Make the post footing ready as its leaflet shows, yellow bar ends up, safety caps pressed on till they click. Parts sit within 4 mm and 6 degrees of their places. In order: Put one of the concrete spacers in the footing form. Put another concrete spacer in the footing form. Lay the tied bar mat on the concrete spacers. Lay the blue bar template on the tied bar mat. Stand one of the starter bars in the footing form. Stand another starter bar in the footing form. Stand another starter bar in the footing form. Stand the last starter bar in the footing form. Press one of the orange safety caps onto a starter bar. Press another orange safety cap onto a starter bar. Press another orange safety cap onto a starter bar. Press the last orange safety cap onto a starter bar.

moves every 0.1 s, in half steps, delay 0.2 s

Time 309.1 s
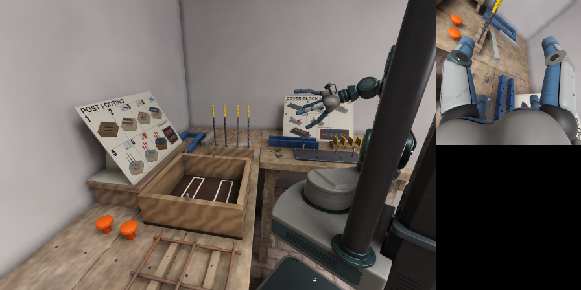C522 R603550492421541545551503586160t500407658i593500658m500593658r407500658e641499410

hold
R500494500
R500482500e500482500
R500466500e500464500
R500454500e500454500
R500446500e499454498
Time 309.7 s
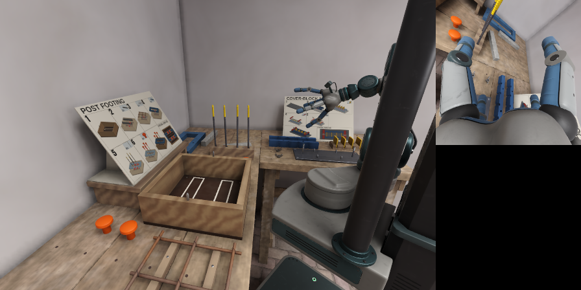C522 R603547492421541545551503586160t500407658i593500658m500593658r407500658e641495410

R500448500e499454498
R500454500e500456500
R500458500e500458500
R500460500e500458500
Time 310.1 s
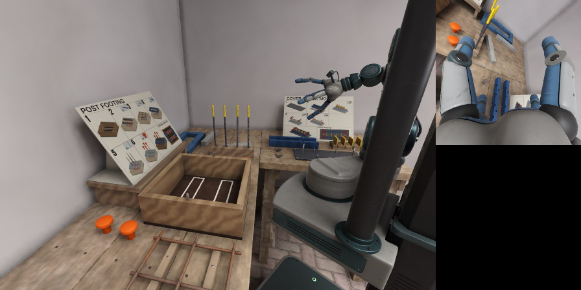C522 R603536492421541545551503586160t500407658i593500658m500593658r407500658e640486410

R498462499e499458502
R498472499e503462503
Re503478503
hold
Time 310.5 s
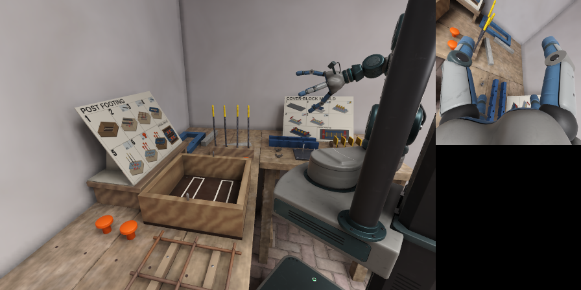C522 R603528492421541545551503586160t500407658i593500658m500593658r407500658e640477410

hold
hold
hold
B498500500
B490500500
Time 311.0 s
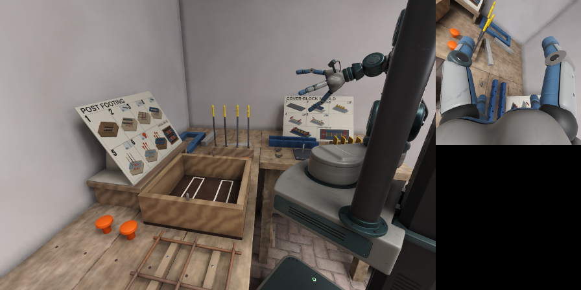C522 R603528492421541545551503586160t500407658i593500658m500593658r407500658e641476410

B475500500
B460500499
B451500499
B449500499
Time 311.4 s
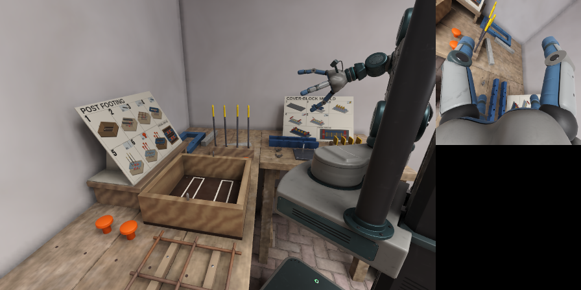C522 R610528485421541545551503586160t500407658i593500658m500593658r407500658e647476403

B455500499
B467500499
B483500499
B499500494
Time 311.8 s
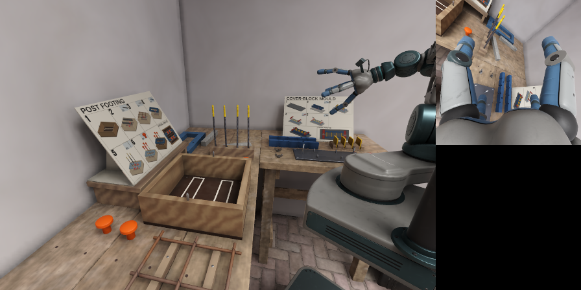C522 R624528471421541546551503586160t500407658i593500658m500593658r407500658e661476389

B512500480
R499500504 B522499462
R502500501 B528499447
B533498439
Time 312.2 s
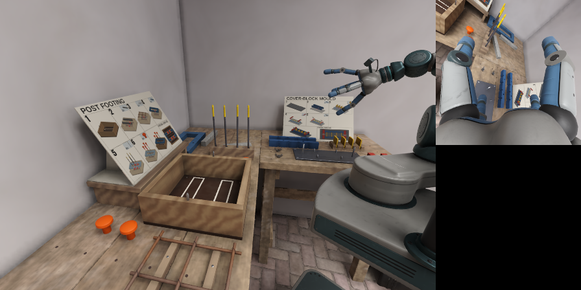C522 R626528472423541548554503584160t500407658i593500658m500593658r407500658e660476389

B535498436
B533498439
B528499449
B522499462
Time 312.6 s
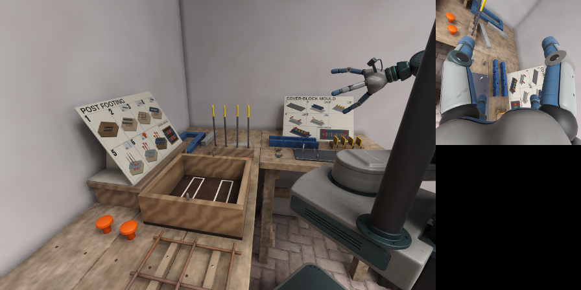C522 R641528481435541563571503571160t500407658i593500658m500593658r407500658e657476392

B513500478
B505500495
R501498498 B503500512
B507500525
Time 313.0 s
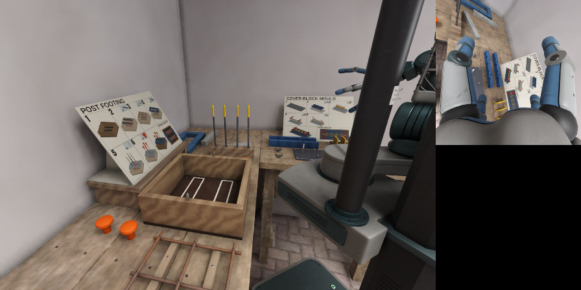C522 R647528484440541568576503565160t500407658i593500658m500593658r407500658e656476394

R495502505 B513500538
B518501549
R498500501 B521501559
B523501565
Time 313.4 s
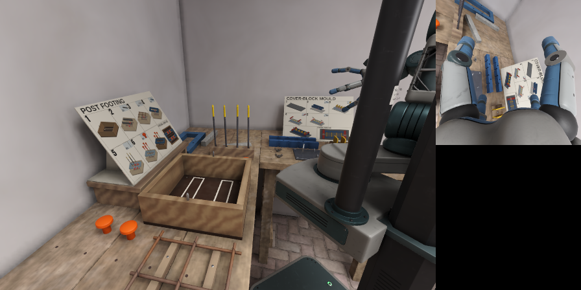C522 R636528490434541563570503571160t500407658i593500658m500593658r407500658e651476404

B525502570
R498500499 B526502575
B527502576
B527502573
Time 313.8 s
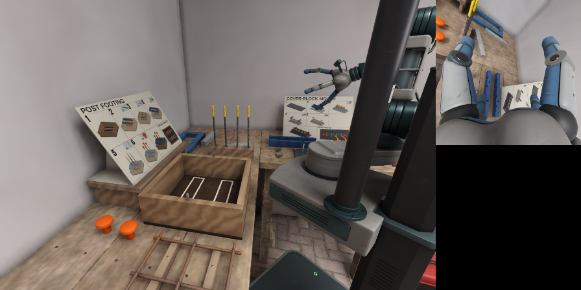C522 R606528503423541548554503584160t500407658i593500658m500593658r407500658e638476422

B525502570
B523501564
B520501555
B517501546
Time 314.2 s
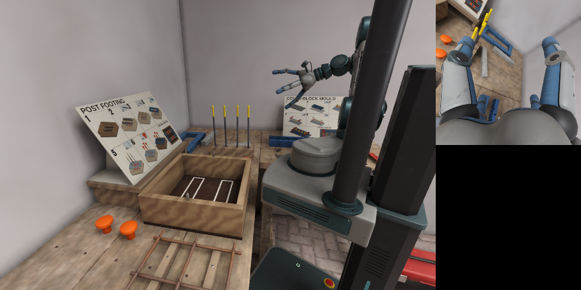C522 R568528510413541528532503595160t500407658i593500658m500593658r407500658e622476438

B513501535
R502498501 B508500522
B503500509
R504500499
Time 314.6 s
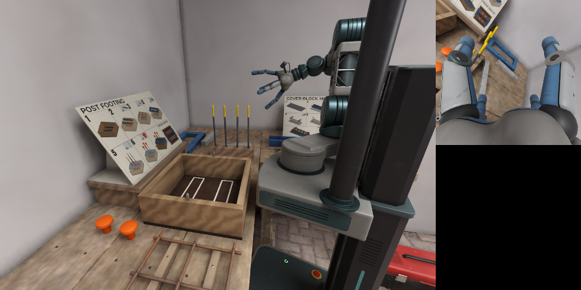C522 R551528511411541519522503598160t500407658i593500658m500593658r407500658e612476444

hold
R500500500
hold
hold
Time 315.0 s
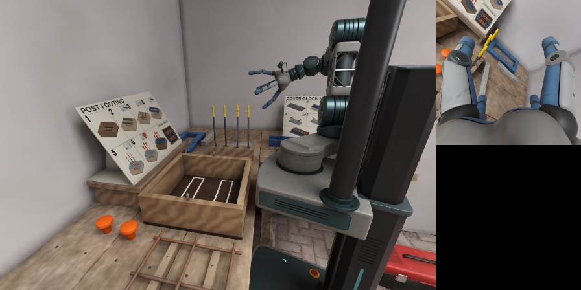C522 R550528511411541518521503598160t500407658i593500658m500593658r407500658e612476445

R480510513502498494500t500511500i490500500m500490500r510500500
R459524528505496489500t500512500i488500500m500488500r512500500
R436536542509494484500t500511500i489500500m500489500r511500500
R426542549510494478500t500510499i490500499m500490499r510500499
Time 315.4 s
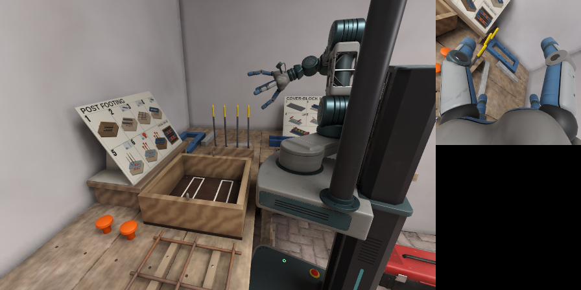C522 R546530513412544517520501598151t500416658i586500658m500586658r414500658e610476447

R418546553512492474500t500511500i489500500m500489500r511500500
R415548557512490472500t500511500i489500500m500489500r511500500
R416550559513490470500t500512500i489500500m500489500r511500500
R418550560513488468500t500511500i489500500m500489500r511500500
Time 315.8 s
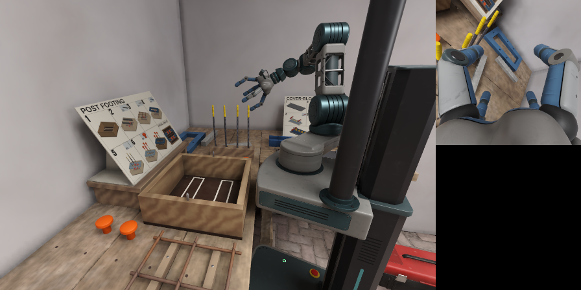C522 R528541526421559516511489599122t500430658i572500658m500572658r428500658e600477457

R418550560514486466500t500511500i489500500m500489500r511500500
R418554560514486466500t500512500i489500500m500489500r511500500
R420556560512484466500t500512500i489500500m500489500r511500500e423530565
R423556559512484466500t500505500i488500500m500488500r512500500e418538568
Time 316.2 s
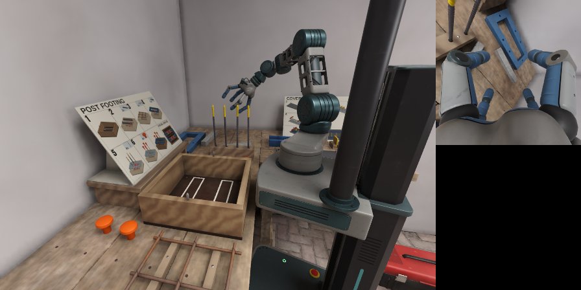C522 R512553538435574514497479598094t500445658i559500658m500559658r441500658e585481470

R425558560509482467500t500505500i495500500m500495500r505500500
R425562560509482467500i495500500m500495500r505500500
R427566560509482469500t500505499i495500499m500495499r505500499
R432568557506482471500t500511497i483500496m500483496r517500496
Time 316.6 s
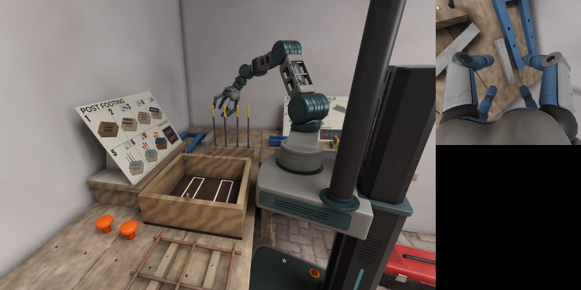C522 R498564549450586511480476595081t500451658i551500658m500551658r449500658e567490485

R436574555506484473500t500499500i498500500m500498500r502500500
R444578550505484474500t500497501
R457576540504486478500
R471570529503490482500
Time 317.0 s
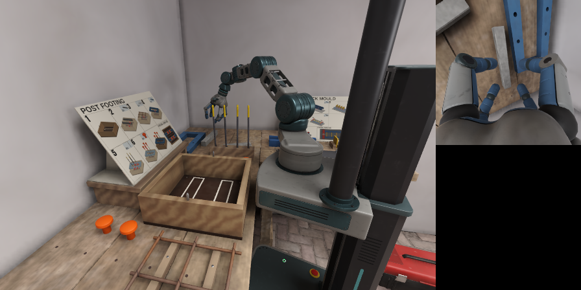C522 R484581561468594508462479590073t500453657i546500657m500546657r454500657e547505497

R484558518501492488500
R493544510502494492500
R498526506
hold
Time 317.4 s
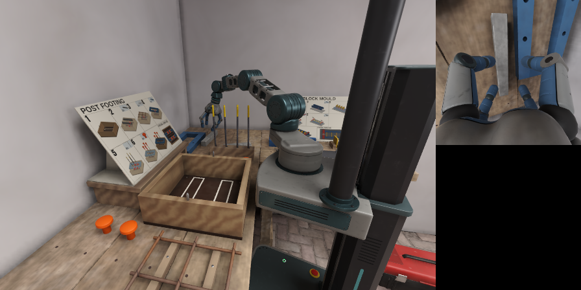C522 R481591564475596507456482588076t500452658i547500658m500547658r453500658e537516502

hold
hold
R500522500t500505500i495500500m500495500r505500500e501514502
R501546498e501522504
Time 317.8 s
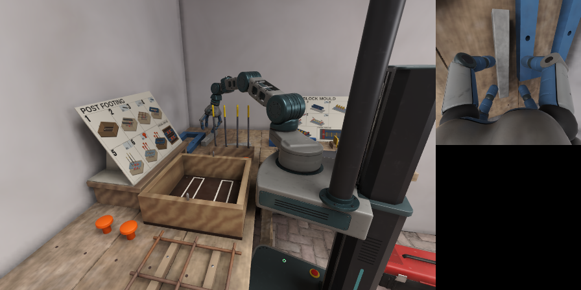C522 R481593565475596508456481588076t500452658i547500658m500547658r453500658e537517501

R501560498t500505500i495500500m500495500r505500500e496526507
R500556500t500505500i494500500m500494500r506500500e496524505
R500550500t500505500i494500500m500494500r505500500e494524507
R500538500t500505500i494500500m500494500r506500500e497518503
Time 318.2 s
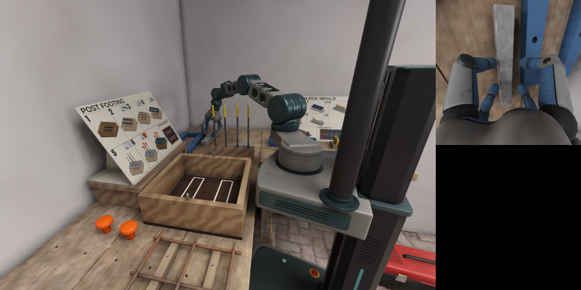C522 R481603564475597508455482588064t500459658i542500658m500542658r458500658e536522502

R500522500t500505500i494500500m500494500r506500500e499512502
Rt500501500i494500500m500494500r501500500
Rt500505499i492500498m500493498r507500498
Rt500514495i478500491m500479491r521500492
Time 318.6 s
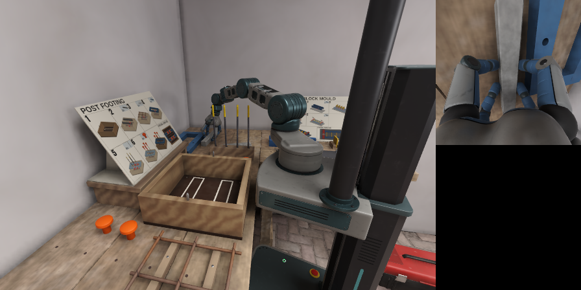C522 R481608565475596508456481588054t500463658i536500658m500536658r463500658e536525503

Rt500523490i466500483m500466483r534500484
Rt500524489i463500480m500464481r537500481
hold
R498498499500500500500i465500482
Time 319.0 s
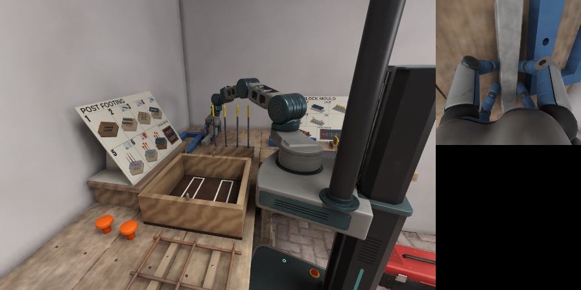C522 R481609565475597508456481588048t500466656i534500657m500533657r466500657e536525503

hold
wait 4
R498496499
hold
hold
